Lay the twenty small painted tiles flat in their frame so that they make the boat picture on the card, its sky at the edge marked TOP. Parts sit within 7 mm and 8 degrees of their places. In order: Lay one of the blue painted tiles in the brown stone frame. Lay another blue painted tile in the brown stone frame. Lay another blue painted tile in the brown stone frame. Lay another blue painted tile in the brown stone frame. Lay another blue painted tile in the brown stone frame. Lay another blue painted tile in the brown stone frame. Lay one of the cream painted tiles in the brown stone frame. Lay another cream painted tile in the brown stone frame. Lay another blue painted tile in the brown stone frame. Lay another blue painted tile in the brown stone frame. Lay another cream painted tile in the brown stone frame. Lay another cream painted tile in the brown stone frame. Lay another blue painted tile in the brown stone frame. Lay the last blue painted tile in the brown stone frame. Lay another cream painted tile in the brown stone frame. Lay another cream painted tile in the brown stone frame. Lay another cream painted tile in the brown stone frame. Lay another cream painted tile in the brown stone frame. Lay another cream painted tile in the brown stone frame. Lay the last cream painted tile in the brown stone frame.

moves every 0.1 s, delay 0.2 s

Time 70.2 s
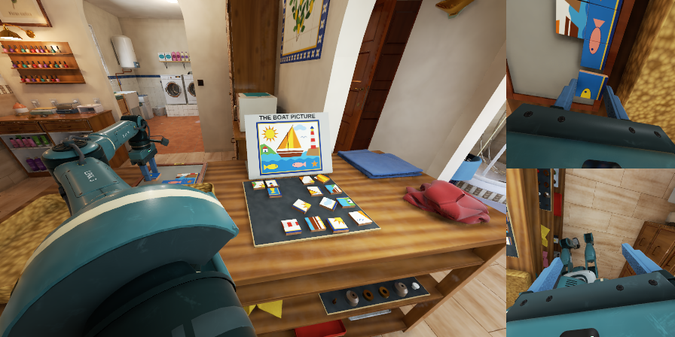C530 R596513227500600499554499416110e576483159 L391598399500600499509499400049e411543328 E557530

hold
hold
hold
hold
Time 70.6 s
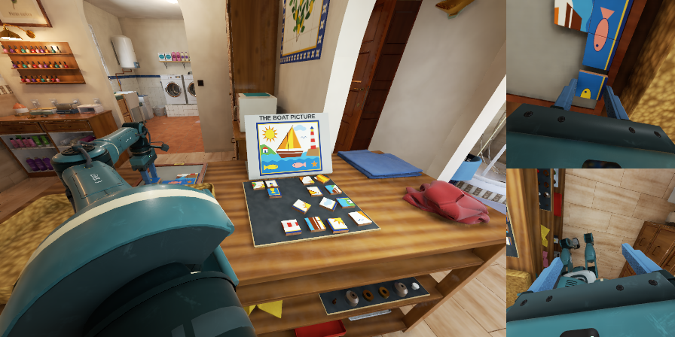C530 R596513227500600499554499416110e576483159 L391601399500600500509500400049e411543328 E557530

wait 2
L502501501
L503502501
L504504501
L504505500500499500500
L503507500
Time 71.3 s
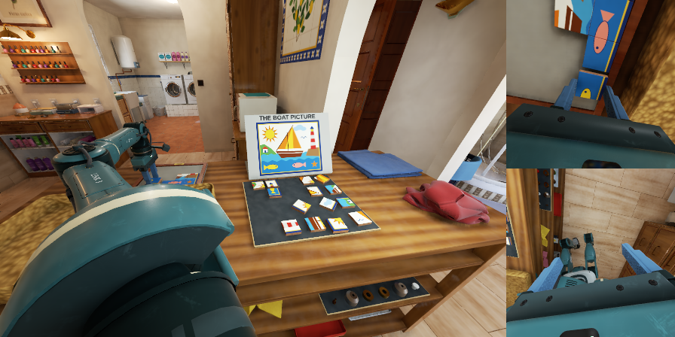C530 R596513227500600499554499416110e576483159 L392602400500600500509500400049e411544328 E557530

L501507500
L501507501
L501507501
L502503500
